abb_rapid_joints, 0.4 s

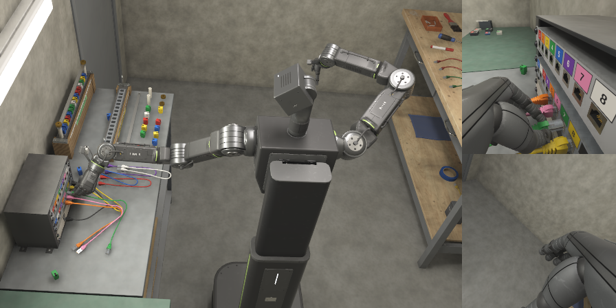R joints 126 44 -112 108 82 -69 65, 545 -160 354, 0 0 -100, 100 0 0, 81, tips 13 -10 103, 18 89 104, 3 90 105, -11 90 102, -24 88 86. L joints 30 32 91 73 -72 -64 105, 55 802 104, -8 66 -75, 100 8 -3, 2, tips 12 -29 104, 13 -50 106, 6 -37 53, -8 -36 47, -18 -35 43. Torso joints 812. Base. Camera -1159 343 1588, 70 -7 -71, -2 -100 8
T_ROB_R: MoveAbsJ [126.5,44.3,-112.4,107.9,82.3,-68.6,65.2], vmax, fine, tool0;
T_ROB_R: g_MoveTo 80.6;
T_ROB_R: Set_thumb [12.5,-10.3,103.3];
T_ROB_R: Set_index [17.8,89.0,104.3];
T_ROB_R: Set_middle [3.3,89.6,105.3];
T_ROB_R: Set_ring [-10.6,89.9,102.2];
T_ROB_R: Set_little [-23.7,87.8,85.8];
T_ROB_L: MoveAbsJ [29.9,31.5,91.2,73.2,-71.7,-64.3,105.2], vmax, fine, tool0;
T_ROB_L: g_MoveTo 1.7;
T_ROB_L: Set_thumb [11.5,-29.4,104.0];
T_ROB_L: Set_index [13.0,-50.1,105.6];
T_ROB_L: Set_middle [5.9,-37.5,53.0];
T_ROB_L: Set_ring [-8.2,-36.4,47.1];
T_ROB_L: Set_little [-18.3,-35.1,42.8];
Set_torso [812.2];
Set_base [0.0,0.0,0.0];

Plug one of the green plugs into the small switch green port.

T_ROB_R: MoveAbsJ [126.4,44.1,-112.4,107.7,82.3,-68.6,65.2], vmax, fine, tool0;
T_ROB_L: MoveAbsJ [29.6,32.8,90.8,70.8,-72.2,-64.0,106.2], vmax, fine, tool0;
T_ROB_L: g_MoveTo 0.0;
T_ROB_L: Set_thumb [14.5,-39.1,100.9];
T_ROB_L: Set_index [15.2,-36.0,100.7];
T_ROB_L: Set_middle [5.8,-37.6,53.8];
T_ROB_L: Set_ring [-8.2,-36.6,46.9];
T_ROB_L: Set_little [-17.9,-34.7,43.5];
Set_base [0.1,0.0,0.0];
